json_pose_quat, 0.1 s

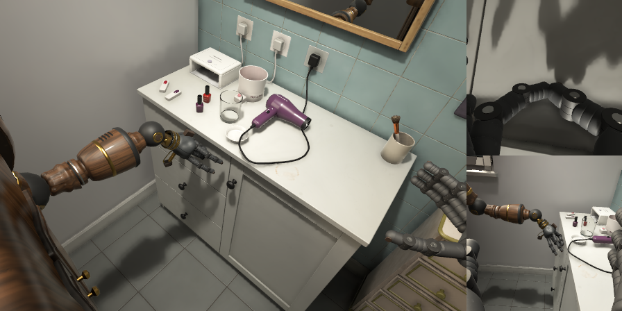R 608 -204 1125, -15 99 1, 98 15 14, 126, tips 0 -75 145, 23 74 147, 0 74 147, -23 74 147. L 648 380 756, 75 -17 -64, 23 97 0, 0, tips 0 11 139, 23 -77 145, 0 0 141, -23 -78 145. Camera 174 -181 1503, 52 46 -72, 73 -68 9
{"right": {"position": [0.608, -0.204, 1.125], "rotation": [0.506, -0.420, -0.565, -0.499], "gripper": 0.126, "thumb": [0.000, -0.075, 0.145], "index": [0.023, 0.074, 0.147], "middle": [0.000, 0.074, 0.147], "ring": [-0.023, 0.074, 0.147]}, "left": {"position": [0.648, 0.380, 0.756], "rotation": [0.420, 0.103, 0.900, -0.047], "gripper": 0.000, "thumb": [0.000, 0.011, 0.139], "index": [0.023, -0.077, 0.145], "middle": [0.000, 0.000, 0.141], "ring": [-0.023, -0.078, 0.145]}}

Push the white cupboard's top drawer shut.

{"right": {"position": [0.609, -0.204, 1.125], "rotation": [0.506, -0.419, -0.565, -0.498]}, "left": {"gripper": 0.001, "thumb": [0.000, 0.018, 0.142], "index": [0.023, -0.071, 0.148], "middle": [0.000, -0.005, 0.144], "ring": [-0.023, -0.071, 0.148]}}
